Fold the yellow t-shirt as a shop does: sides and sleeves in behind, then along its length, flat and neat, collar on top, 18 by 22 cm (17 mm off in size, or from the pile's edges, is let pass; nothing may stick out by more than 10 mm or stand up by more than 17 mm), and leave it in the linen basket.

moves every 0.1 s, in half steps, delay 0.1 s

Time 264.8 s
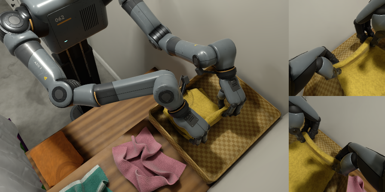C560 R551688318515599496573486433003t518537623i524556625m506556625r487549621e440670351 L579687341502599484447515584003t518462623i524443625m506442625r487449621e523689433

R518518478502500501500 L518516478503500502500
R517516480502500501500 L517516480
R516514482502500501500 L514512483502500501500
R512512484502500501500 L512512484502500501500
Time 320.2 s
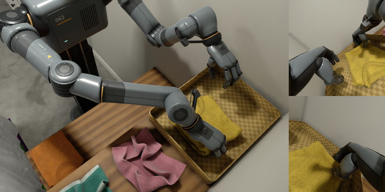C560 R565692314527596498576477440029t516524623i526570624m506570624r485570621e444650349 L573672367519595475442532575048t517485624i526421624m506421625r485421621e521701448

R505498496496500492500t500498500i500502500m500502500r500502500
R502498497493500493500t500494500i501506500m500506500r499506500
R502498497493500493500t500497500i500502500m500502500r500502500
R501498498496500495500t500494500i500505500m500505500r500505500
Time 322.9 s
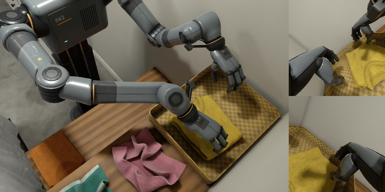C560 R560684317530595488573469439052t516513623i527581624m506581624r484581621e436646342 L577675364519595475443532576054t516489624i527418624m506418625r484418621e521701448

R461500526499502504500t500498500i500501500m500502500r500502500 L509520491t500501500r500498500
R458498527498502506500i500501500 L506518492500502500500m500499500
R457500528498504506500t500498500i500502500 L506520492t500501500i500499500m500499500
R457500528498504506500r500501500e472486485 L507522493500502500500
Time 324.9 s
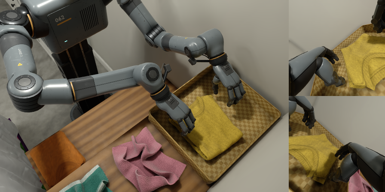C560 R537690332518597484572476435059t517509623i527584624m506584624r484585621e422644334 L581691359515595474446530579059t517491624i527416624m506415625r484415621e519705450

L503524492495502506500
L502522494495502506500
L500520497
L500514500499500502500
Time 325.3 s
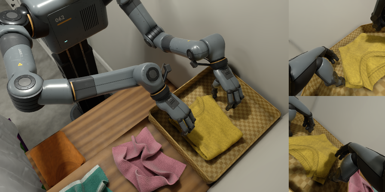C560 R537690332518597484572476435059t517509623i527584624m506584624r484585621e422644334 L581696358510595471446530579059t517491624i527416624m506415625r484415621e518705450

L498510499
L497504498
L497502498
L495500496
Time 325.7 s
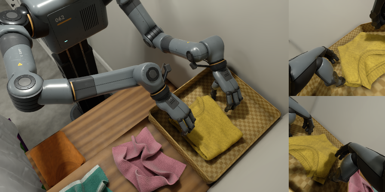C560 R537690332518597484572476435059t517509623i527584624m506584624r484585621e422644334 L581697357510595471446530579059t517491624i527416624m506415625r484415621e517706450

L492500497
L491500496
L491500496
L492500494
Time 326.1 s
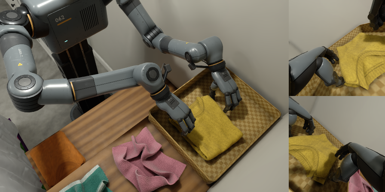C560 R537690332518597484572476435059t517509623i527584624m506584624r484585621e422644334 L579697356510595471446530579059t517491624i527416624m506415625r484415621e516707450

L492500494
hold
hold
hold
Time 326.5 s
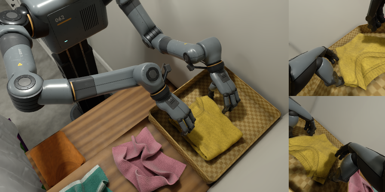C560 R537690333518597484572476435059t517509623i527584624m506584624r484585621e422644334 L578697356510595471446530579059t517491624i527416624m506415625r484415621e516707450

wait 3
R496510499499500494500 L499500502497500498500
R492520501497498488500 L498498503494500495500
R489526502499498484500 L496498502492500494500
R492524501501498486500 L497496500492500494500
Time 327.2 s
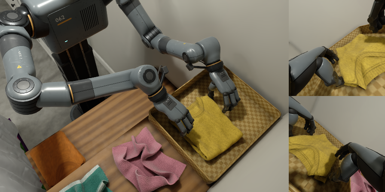C560 R536693333525595483570470436059t517509623i527584624m506584624r484585621e419647332 L578697356513594467447534578059t517491624i527416624m506415625r484415621e514708451

R493522500500498490500e487516493 L497498500494500495500
R497518500500498493500e491510496
R499512502501498496500 L500500500498500499500
R502508501
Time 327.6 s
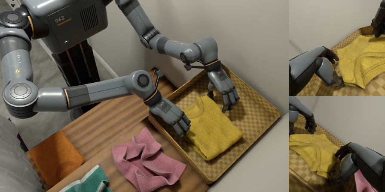C560 R536697333531594483570466437059t517509623i527584624m506584624r484585621e416650331 L578697356515592464448538576059t517491624i527416624m506415625r484415621e514710452

R503502502 L498500499
R503502502
R505500504 L496500499
R504500505
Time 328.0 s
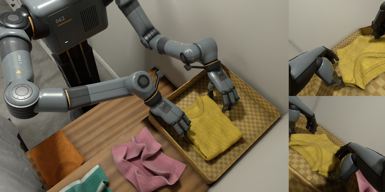C560 R536697333531594483570466437059t517509623i527584624m506584624r484585621e417651332 L577697356515592464448538576059t517491624i527416624m506415625r484415621e513710452

R505498506 L498500499
R505500504
R503500502
hold
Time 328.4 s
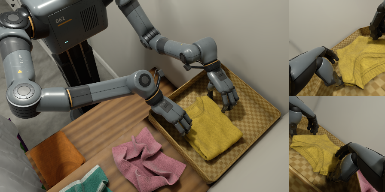C560 R537697334531594483570466437059t517509623i527584624m506584624r484585621e418651332 L577697356515592464448538576059t517491624i527416624m506415625r484415621e513710452

R500496500 L500496500
R498492499 L502492501
R497488498 L503486502
R495484496 L506482505
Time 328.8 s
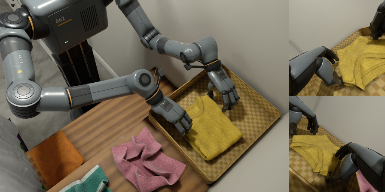C560 R537696334531594483569466437059t517509623i527584624m506584624r484585621e418650332 L578695356515592464448538576059t517491624i527416624m506415625r484415621e514710452

R494480495500500503500 L508478506502500501500
R494476495501502506500 L509476509504498501500
R496472495500502507500 L511472508506498499500
R499472494498502506500e502470501 L510472507507498497500
